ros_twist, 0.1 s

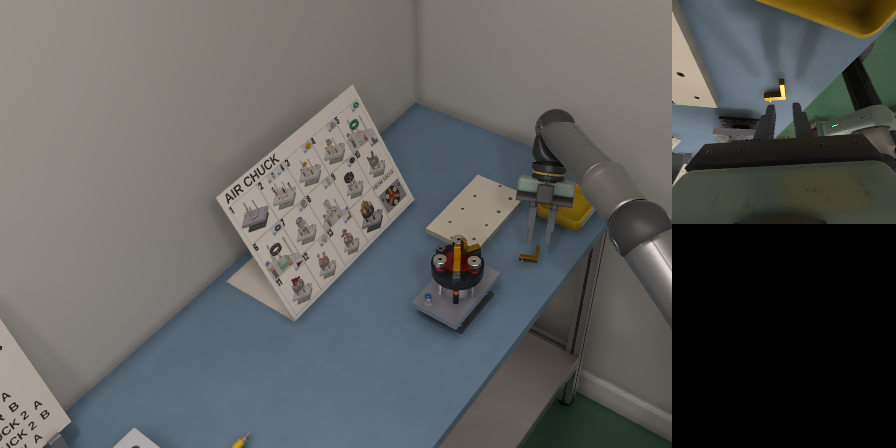R 637 -67 50, -38 43 -82, -75 -66 0, 24. Base. Camera -197 790 1256, 64 -31 -70, -51 -85 -9

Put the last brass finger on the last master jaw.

twist: {linear: {x: -0.001, y: 0.000, z: -0.071}, angular: {x: 0.00, y: 0.00, z: 0.00}}
gripper: {position: 0.024}
cmd_vel: {linear: {x: 0.000, y: 0.000}, angular: {z: 0.00}}
